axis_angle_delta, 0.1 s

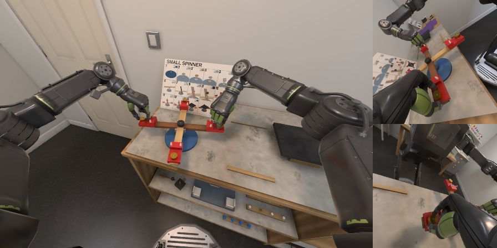R 509 -127 133, 0 0 -100, -75 66 0, 10, tips 15 29 125, 15 65 126, 6 43 74, -10 40 66, -21 39 59. L 529 229 133, 0 0 -100, 2 100 0, 15, tips 15 -26 125, 16 -66 126, 7 -45 63, -10 -42 56, -22 -42 51. Base. Head 3 44. Camera 107 5 510, 72 4 -69, 5 -100 0

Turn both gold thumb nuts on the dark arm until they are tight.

right position: 0.0 0.1 0.0; rotation: -0.01 0.01 -1.00 9.8; gripper: 0.7; thumb: 0.0 0.3 -0.2; index: 0.1 -0.6 -0.2; middle: 0.0 0.0 0.0; ring: 0.0 0.1 -0.1; little: 0.0 0.0 0.0
left position: -0.1 0.1 0.0; rotation: 0.00 0.01 1.00 20.4; gripper: 2.1; thumb: 0.0 0.4 0.0; index: -0.1 -0.5 0.0; middle: 0.0 0.2 0.7; ring: 0.1 0.2 0.5; little: 0.0 0.1 0.4
base: 0.0 0.0 0.0
